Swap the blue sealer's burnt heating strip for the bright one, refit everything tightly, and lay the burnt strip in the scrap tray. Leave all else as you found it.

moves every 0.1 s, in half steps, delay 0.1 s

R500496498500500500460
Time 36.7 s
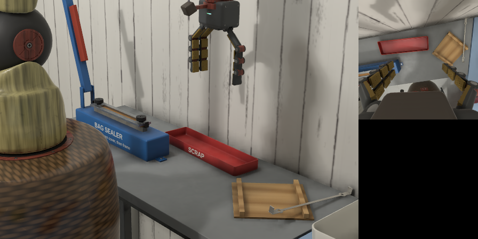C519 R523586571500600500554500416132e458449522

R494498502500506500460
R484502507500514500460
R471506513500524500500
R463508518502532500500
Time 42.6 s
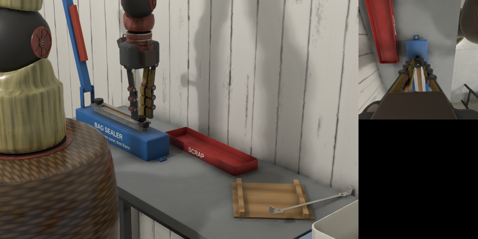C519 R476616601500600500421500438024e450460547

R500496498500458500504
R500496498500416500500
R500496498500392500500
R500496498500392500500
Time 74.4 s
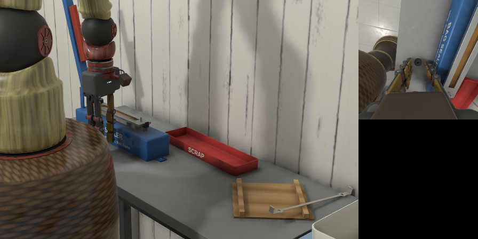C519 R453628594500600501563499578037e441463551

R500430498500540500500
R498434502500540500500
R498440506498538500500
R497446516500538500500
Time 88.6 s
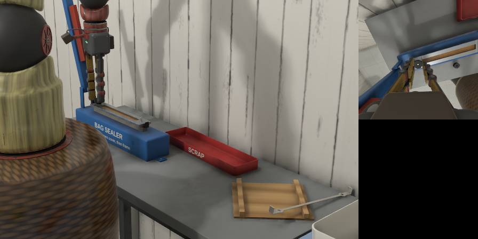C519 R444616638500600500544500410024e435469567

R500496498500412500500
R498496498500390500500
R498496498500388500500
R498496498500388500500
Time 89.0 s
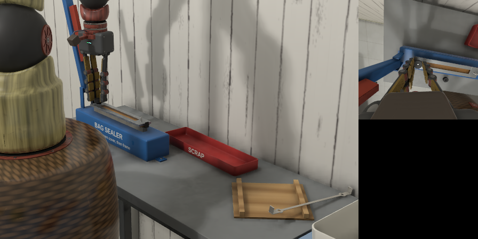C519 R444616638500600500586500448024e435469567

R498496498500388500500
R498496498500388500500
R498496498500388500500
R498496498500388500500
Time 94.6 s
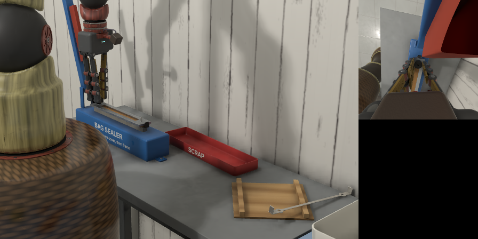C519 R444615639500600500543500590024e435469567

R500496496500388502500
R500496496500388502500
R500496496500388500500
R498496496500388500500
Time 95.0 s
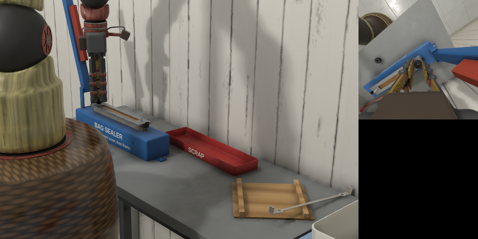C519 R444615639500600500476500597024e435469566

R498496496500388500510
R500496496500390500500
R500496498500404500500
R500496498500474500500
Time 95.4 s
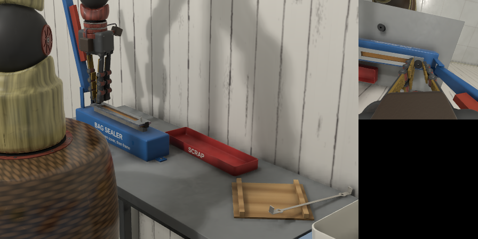C519 R444615638500600500412500547025e435469566

R500496498500554500500
R500496498500602500500
R498496496500612498500
R498496496500612498500
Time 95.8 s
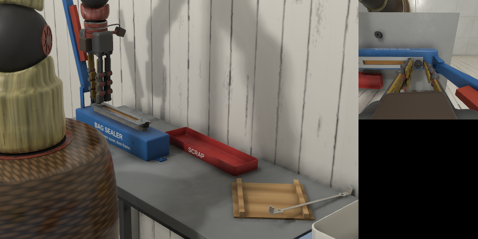C519 R444615639500600500439500579034e435469566

R498496498500612500500
R500496498502612500500
R500498498500612500500
R500498496500612500500
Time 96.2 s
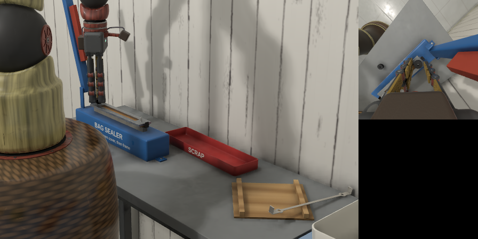C519 R444615638500600500513500599034e435469566

R500496498500612500500
R500496496500612500500
R498496498500612500500
R500496498500612500500
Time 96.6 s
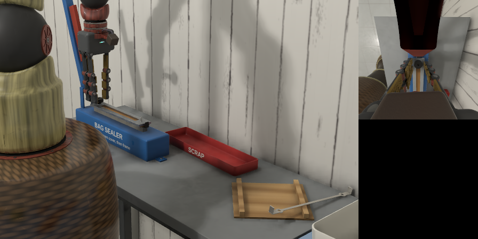C519 R444615638500600500585500553034e435469566

R500496498500612498500
R500496496500612498500
R498496496502610500500
R498496496502610500500
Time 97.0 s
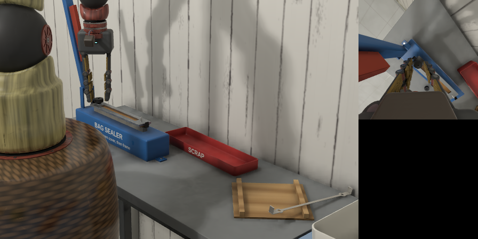C519 R444615639500600500599500487034e435469566

R500496496500612500487
R500496498500612500500
R500496498500604500500
R498496498500568500500
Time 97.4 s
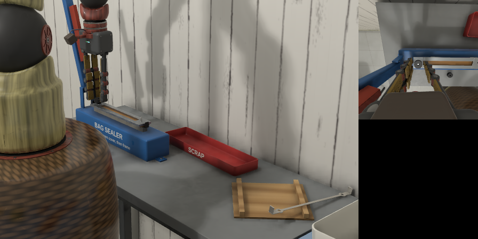C519 R444615639500600500555500417034e435469566

R498496496500528500500
hold
hold
hold
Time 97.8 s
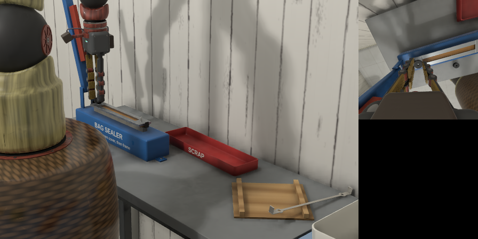C519 R444615638500600500544500410024e435469566

R500496498502500500495
Re501502516
hold
R500496498500500500500
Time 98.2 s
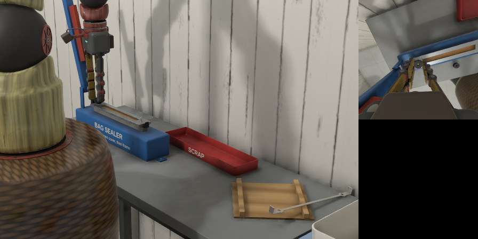C519 R444615638500600500544500410024e435469567

hold
hold
R500496498500456500500
R500496498500414500500
R500496498500390500500
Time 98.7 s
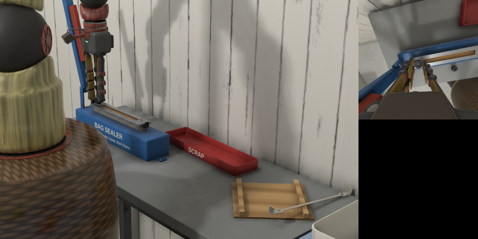C519 R444615638500600500560500420024e435469567

R500496498500388500500
R500496498500388500500
R500496498500388500500
R500496498500388500500
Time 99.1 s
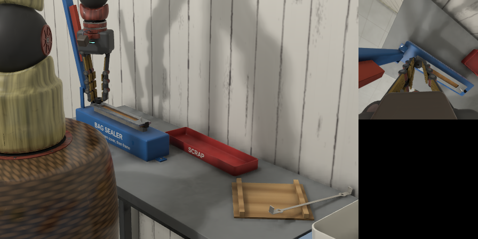C519 R444615638500600500600500495024e435469566

R500496498500388500500
R500496498500388500500
R500496498500388500500
R498496498500388500500
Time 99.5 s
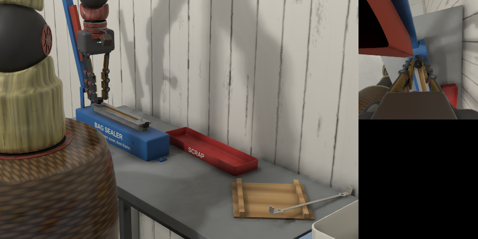C519 R444615638500600501580500560024e435469566

R498496498500390500500
R498496498500390500500
R498496498500388500500
R498496498500388500500
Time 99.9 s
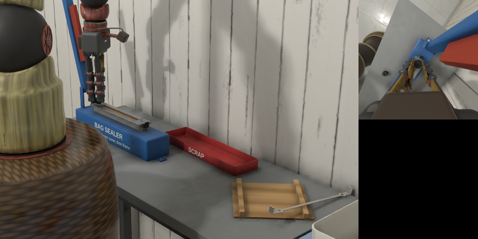C519 R444615638500600501516500599024e435469566

R498496498500388500500
R498496498500388500500
R498496496500388500510
R498496496500388500500
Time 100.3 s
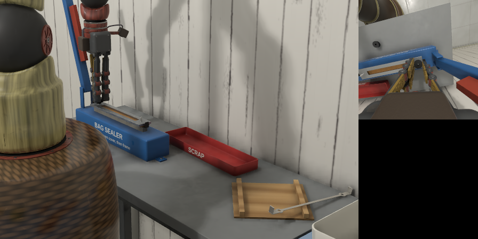C519 R444615639500600500441500581024e435469566

R498496496500402500500
R500496496500474500500
R500496498500556500500
R500496498500602500500
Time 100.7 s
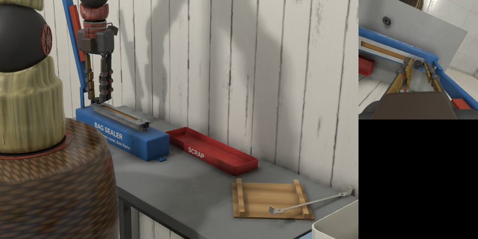C519 R444615639500600500419500559034e435469566

R500498498500612500500
R500498496500612498500
R500496496500612498500
R498496496500612500500
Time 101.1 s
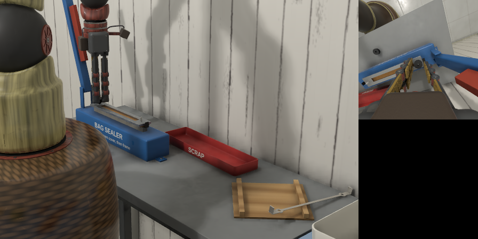C519 R444615639500600500474500597034e435469566

R500496498502612500500
R500496498502612500500
R500496498500612500500
R498496496500612500500
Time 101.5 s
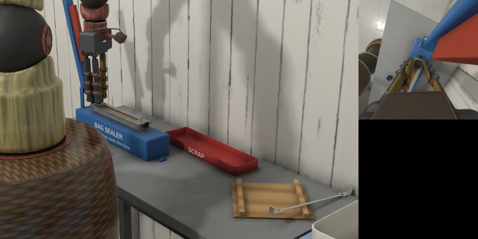C519 R444615639500600501550500587034e435469566

R500496498500612500500
R498496496500612500500
R500496498500612500500
R500496496500610500500
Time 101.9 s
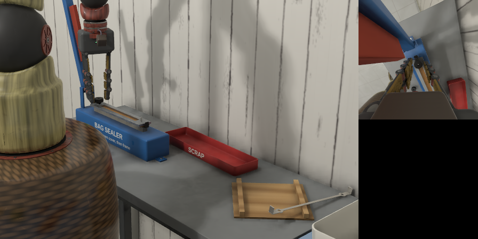C519 R444615638500600500597500526034e435469566

R500496498500610500500
R498496496500612500500
R498498498500612500487
R500498496500612500500
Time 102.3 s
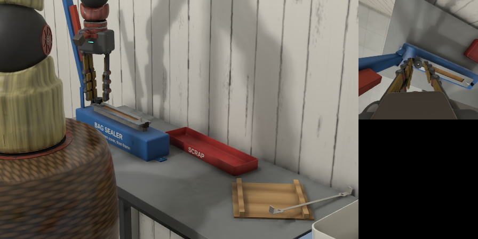C519 R444615638500600500587500451034e435469566

R500496498500604500500
R500496496500568500500
R498496498502528500500
hold
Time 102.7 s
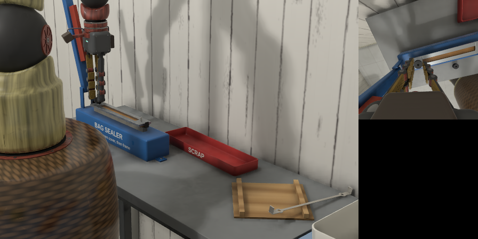C519 R444615638500600500545500410025e435469566

R498496498
Re499502516
R498496498500500500495
hold
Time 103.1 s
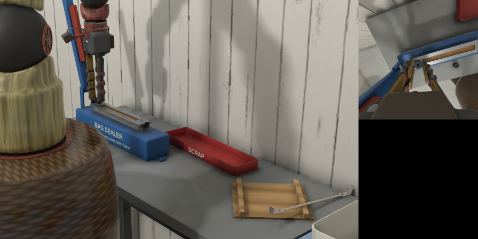C519 R444615638500600500544500410024e435469566

hold
R498496498500456500500
R498496498500412500500
R498496498500388500500
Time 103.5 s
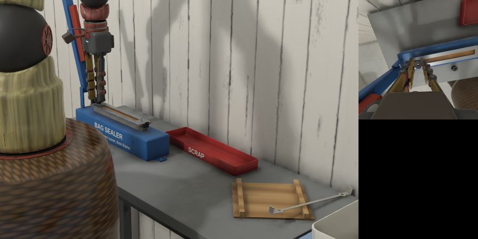C519 R444615638500600500559500420024e435469566

R498496498500386500500
R498496498500386500500
R498496498500386500500
R498496498500386500500
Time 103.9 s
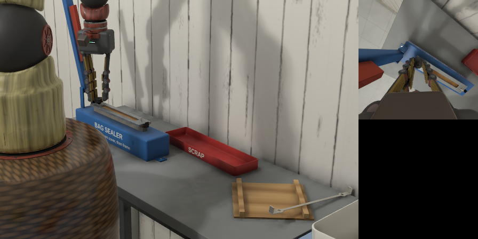C519 R444615638500600500599500485024e435469566

R498496498500386500500
R498496496500386500500
R498496496500386500500
R498496496500388500500
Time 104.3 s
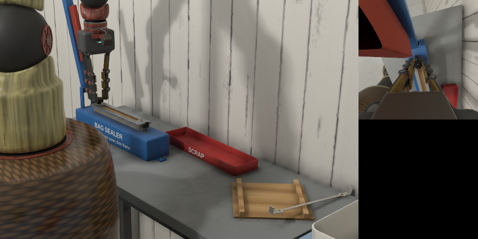C519 R444615639500600500575500567024e435469566

R498496496500388500500
R498496496500386500500
R498496496500386500500
R498496496500386500500
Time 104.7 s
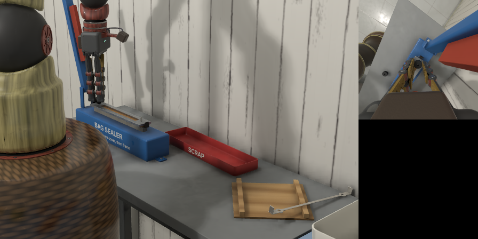C519 R444615639500600500516500599024e435469566

R500496496500386500500
R500496496500386500500
R500496496500388500510
R500496496500388500500
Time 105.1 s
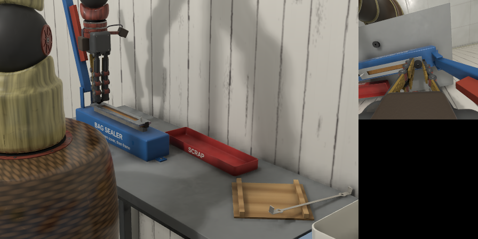C519 R444615639500600500434500575024e435469566

R500496496500402500500
R500496496500474500500
R500496498500556500500
R500496498500602500500
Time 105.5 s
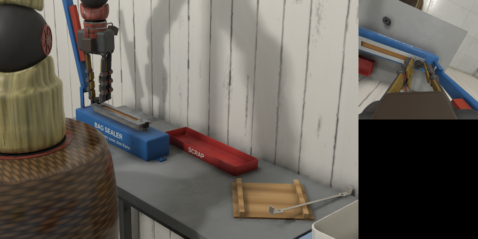C519 R444615638500600500414500551034e435469566

R500496498500612500500
R498496498500612500500
R498496498500612498500
R498496496500612498500
